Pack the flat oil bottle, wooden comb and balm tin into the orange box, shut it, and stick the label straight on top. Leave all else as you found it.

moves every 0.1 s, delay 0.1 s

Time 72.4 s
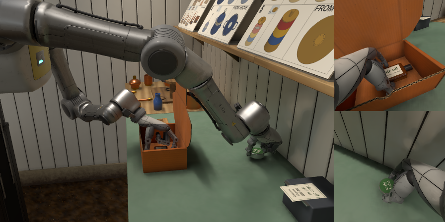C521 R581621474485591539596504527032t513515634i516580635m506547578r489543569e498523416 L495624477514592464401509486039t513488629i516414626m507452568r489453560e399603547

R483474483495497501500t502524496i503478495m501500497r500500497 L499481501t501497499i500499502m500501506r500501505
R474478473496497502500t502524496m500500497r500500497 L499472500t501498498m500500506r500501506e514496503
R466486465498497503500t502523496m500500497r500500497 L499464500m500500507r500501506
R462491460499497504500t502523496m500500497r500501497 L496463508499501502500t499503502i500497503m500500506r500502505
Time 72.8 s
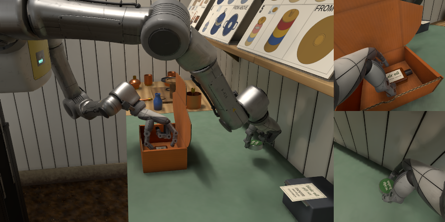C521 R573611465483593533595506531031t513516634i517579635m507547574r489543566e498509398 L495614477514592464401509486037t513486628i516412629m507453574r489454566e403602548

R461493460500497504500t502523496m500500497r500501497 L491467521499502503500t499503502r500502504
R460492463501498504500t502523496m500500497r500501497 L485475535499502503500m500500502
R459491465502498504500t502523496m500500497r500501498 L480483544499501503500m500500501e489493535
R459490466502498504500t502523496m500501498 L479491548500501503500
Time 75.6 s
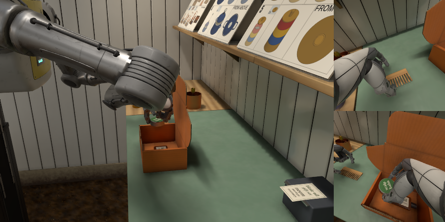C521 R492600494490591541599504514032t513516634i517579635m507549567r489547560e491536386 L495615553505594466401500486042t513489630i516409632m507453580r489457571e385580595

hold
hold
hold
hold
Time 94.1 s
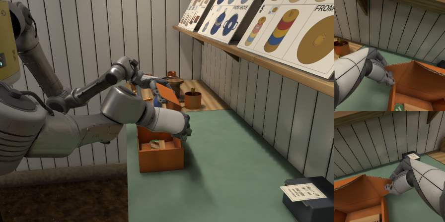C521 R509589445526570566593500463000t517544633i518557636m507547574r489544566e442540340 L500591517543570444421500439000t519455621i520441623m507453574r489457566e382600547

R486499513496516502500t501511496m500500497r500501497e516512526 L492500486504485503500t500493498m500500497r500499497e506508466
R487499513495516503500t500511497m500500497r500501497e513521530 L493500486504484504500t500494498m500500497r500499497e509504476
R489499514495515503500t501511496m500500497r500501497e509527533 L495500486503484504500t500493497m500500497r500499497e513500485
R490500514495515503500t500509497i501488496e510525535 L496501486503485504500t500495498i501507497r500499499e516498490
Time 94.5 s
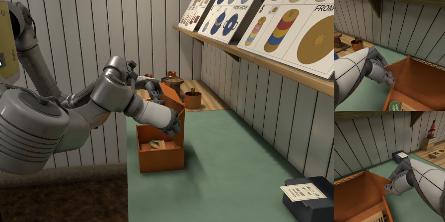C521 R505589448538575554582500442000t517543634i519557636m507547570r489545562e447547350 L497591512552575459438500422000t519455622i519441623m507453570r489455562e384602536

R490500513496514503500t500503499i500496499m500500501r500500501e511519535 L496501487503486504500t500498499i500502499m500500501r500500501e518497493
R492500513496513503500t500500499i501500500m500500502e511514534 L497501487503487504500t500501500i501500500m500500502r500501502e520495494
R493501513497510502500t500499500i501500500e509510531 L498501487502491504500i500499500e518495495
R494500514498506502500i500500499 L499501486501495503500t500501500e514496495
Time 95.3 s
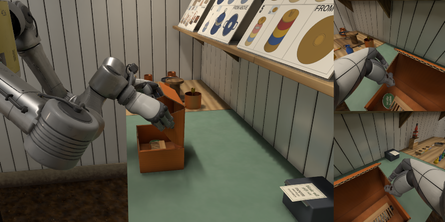C521 R500589457542578546574500433002t517538634i518566636m507547572r489544564e452554365 L495591503553578468448500415002t518461622i518433624m507453572r489456564e391600535

R495500508505483496500t497484500i498512498m500498504r500499506 L497501489496518495500t498516500i499490499m500500506r500501506e487499523
R495499506505482496500t499492500i498509498m500499504r500500505 L497500491496518495500t498513499i499492499m499500505r500500505
R497499503505482497500t500499500r500500503 L497500496496518496500t499504500r500500503
R498500499505483498500m500500502 L497499500496517496500t500498500m500500502r500500502
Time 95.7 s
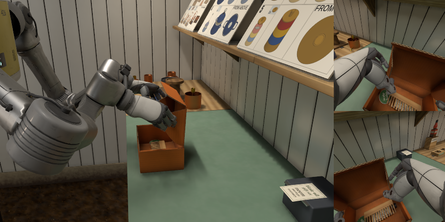C521 R498589461532573561588500453021t515526634i515580634m507546577r489544571e448551356 L494592498547573450427500431024t515477622i517420623m506453579r489457570e385599545

R498500491504489499500i500497500m500501502e490489475 L496499508497511497500t500496500i500502500
R499499482i500496500e490489477 L493499516i500503500
R499499473i501494500e487489475 L491499525i500504501
R499499468500498499500t499494500i501501500m500501501e484487471 L490499531500501500500t499505501i499497501
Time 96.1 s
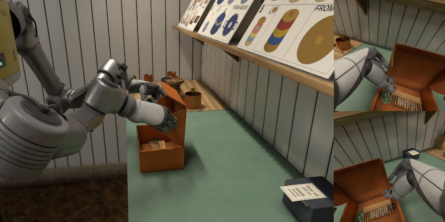C521 R498589454527570566593500462019t515527634i515577634m507546579r489544571e443547345 L492591505544570444421500439019t516473622i517423623m507453580r489457571e380597555

R503497468500493498500i501503501e483481468 L493497532501506499500
R508495471499488498500i500503501 L497495530501512498500
R511494479499484497500 L502495524502516497500t500502500i500500499
R512494487499483496500 L505494517502517497500i500501500e503468544
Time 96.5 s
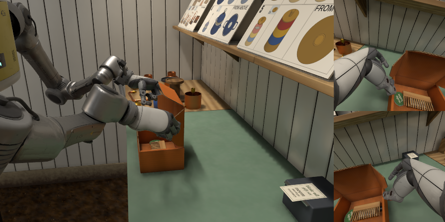C521 R500588442518570569597497477026t514521634i516580635m507547580r489544571e436537332 L491590516536570439412504452026t515478623i517419623m507453580r489457571e376589572

R511494492499483496500 L507494512502517497500e508466541
R511493494500482497500 L508493510502517497500
R511493495500482497500 L508493508502517497500
R511493496499483496500 L508493507502518497500
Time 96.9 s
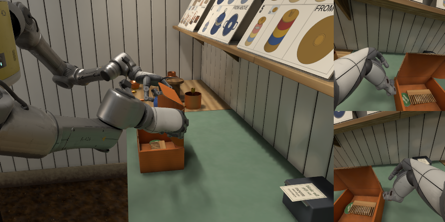C521 R504586439503571571600492504026t514521634i516580635m507547580r489544571e435530329 L494588520523571434403509476026t515479622i517420624m507453580r489457571e380574588

R512493497499483496500 L508493507501518497500
R512493498499483496500 L509494506501517497500
R514493499499483496500 L511494505502517497500
R515493501499483497500 L514493504502517497500
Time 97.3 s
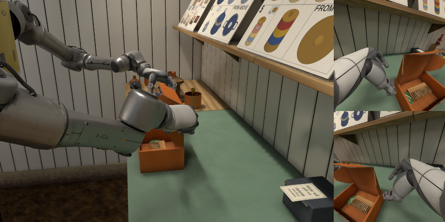C521 R509583438490572569595486529026t514521634i516580635m507547580r489544571e439525331 L497586522508572431401514502026t515479622i517420624m507453580r489457571e389555599

R518493505500485497500 L519493502502515497500
R521494509500488498500 L522494499502511498500
R517497511 L519496496501507499500
R511498509499498499500 L514497494
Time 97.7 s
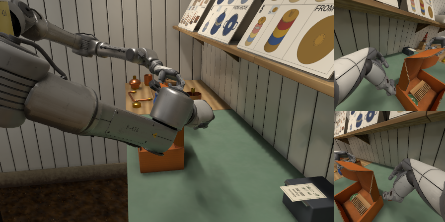C521 R517582441480573566588484545026t514521634i516580635m507547580r489544571e447521339 L506584522499573431403517519026t515479622i517420624m507453580r489457571e402544600

R504498505 L506498496
hold
hold
L499499499
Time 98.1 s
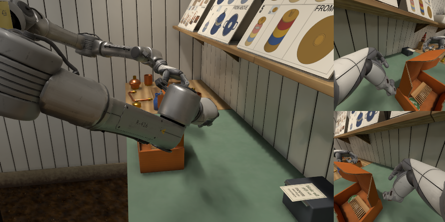C521 R518581443480573565587483546026t514521634i516580635m507547580r489544571e449521340 L507583521499573432403517520026t515479622i517420624m507453580r489457571e404544599

hold
hold
L499499499
L499499499
hold
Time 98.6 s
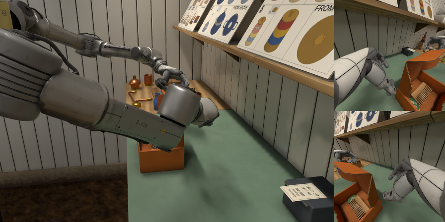C521 R519581443480573565587483546026t514521634i516580635m507547580r489544571e449521340 L508584521499573432403517520026t515479622i517420624m507453580r489457571e404545599

hold
R495499507 L497499491
R491499515 L495499483
R489499518 L494499480
R488498517 L494498480500499500500
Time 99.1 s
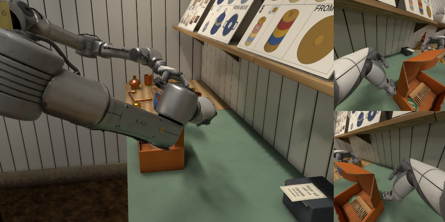C521 R517581447480573565588483545026t514521634i516580635m507547580r489544571e450522341 L507584516499573432403516520026t515479622i517420624m507453580r489457571e405547597

R488498517 L494499479
R488499518500500501500 L494499480
R487499517 L494499480
R487500515500500500500 L493499481
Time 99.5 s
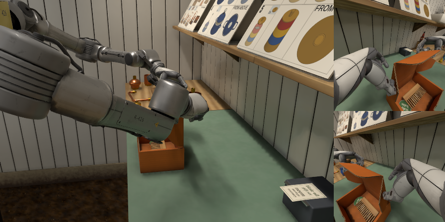C521 R512581455479573565588484545027t514521634i516580635m507547580r489544571e451522344 L504583508499573432403516519026t515479622i517420624m507453580r489457571e405552594

R485501508501500498500 L488501486500500499500
R482503501502500497500 L483503492500500497500
R481505497502500496500t500501500 L481506496499501495500
R482508497502500496500 L482508497499501495500
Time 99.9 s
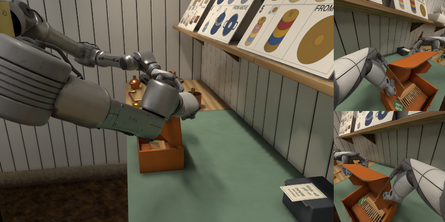C521 R506582457482573566587481545027t514521634i516580635m507547580r489544571e448527341 L499585503501573432404519519026t515479622i517420624m507453580r489457571e400557594

R484510498502500496500 L484510497499500496500
R485511498502499496500t500501501 L486511497499500496500
R485512497503499496500 L486511497499501495500
R486512498503500495500 L486512497499501495500
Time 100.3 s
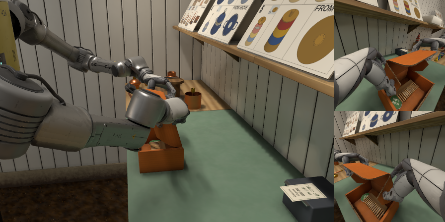C521 R500587456486572567585474546026t514522634i516581635m507547580r489544571e441538338 L493589503505572431405526520027t515479622i516419624m507453580r489457571e393563593

R487513498503500495500 L487514497499500495500t500499499
R488515498503499495500 L488515498499500495500i500502499
R489516499503499496500i500498500 L489516498499501495500
R490516499503500496500 L491517498499501494500t500499500
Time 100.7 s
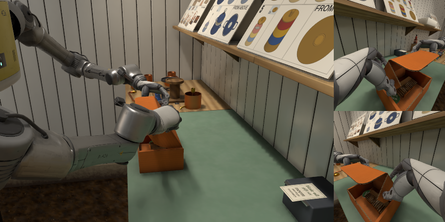C521 R495593455491571570583466545027t514521635i516581635m507547580r489544571e433551337 L488595502510571430408533520027t515479622i517419623m507453580r489457571e386568592

R492517499503500495500t500501499 L492518499499500494500t500496500i500505500m500500499r500500499
R494516499503499495500 L494516499499500495500t500492499i501508498m500500497r500500497
R496510500502499497500 L496511499t500495499i501505499m500500496
R498504500 Lt500497500r500500497
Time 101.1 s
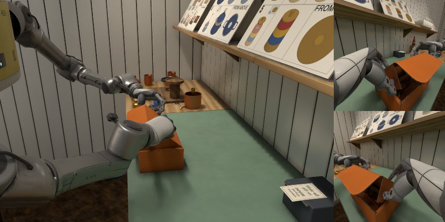C521 R492599455494568573580459545027t514521634i516580635m507547580r489544571e425562338 L486601501516568429411541520023t515476622i517421623m507453578r489457569e382571590

Rt500502500 Lm500500497r500500497
Lt500499500m500500497r500500497
L499500500t499500500i499502500m500500497
Rt500503499 L501497503t499502501i499499502m500501500r500500501
